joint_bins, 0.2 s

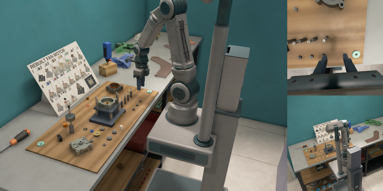R joints 15 10 -16 136 5 35 -33, 346 -162 82, -1 1 -100, -2 -100 -1, 44. Torso joints 452. Base. Camera -165 1176 827, 30 -82 -49, -93 -36 2

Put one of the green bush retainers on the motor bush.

151 143 125 124 138 119 94 102 128 128 128 128
